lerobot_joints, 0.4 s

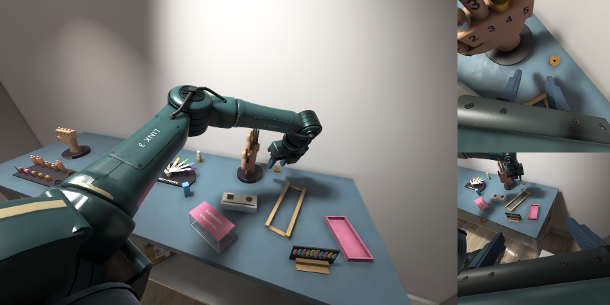R joints 100 105 -45 131 -46 74 -11, 285 -283 355, 60 57 -56, 74 -66 12, 110. L joints 105 20 -115 70 -96 82 102, 620 200 88, 27 37 -89, 79 -61 -1, 42. Torso joints 268. Base. Head 35 31. Camera 103 52 440, 70 49 -51, 57 -82 0
{"right_j1.pos": 100.0, "right_j2.pos": 104.9, "right_j3.pos": -44.8, "right_j4.pos": 130.5, "right_j5.pos": -46.1, "right_j6.pos": 74.5, "right_j7.pos": -11.0, "right_grip.pos": 100, "left_j1.pos": 105.2, "left_j2.pos": 19.6, "left_j3.pos": -115.2, "left_j4.pos": 69.6, "left_j5.pos": -96.3, "left_j6.pos": 82.0, "left_j7.pos": 101.5, "left_grip.pos": 38, "t1.pos": 268.4, "forward.pos": 0.0, "left.pos": 0.0, "turn_left.pos": 0.0, "pan.pos": 34.9, "tilt.pos": 30.9}

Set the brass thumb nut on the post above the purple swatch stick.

{"right_j1.pos": 100.0, "right_j2.pos": 105.0, "right_j3.pos": -44.8, "right_j4.pos": 130.6, "right_j5.pos": -46.1, "right_j6.pos": 74.4, "right_j7.pos": -11.0, "right_grip.pos": 100, "left_j1.pos": 98.2, "left_j2.pos": 14.8, "left_j3.pos": -115.1, "left_j4.pos": 52.8, "left_j5.pos": -99.2, "left_j6.pos": 70.5, "left_j7.pos": 81.5, "left_grip.pos": 38, "t1.pos": 268.6, "forward.pos": 0.0, "left.pos": 0.0, "turn_left.pos": 0.0, "pan.pos": 34.9, "tilt.pos": 30.9}
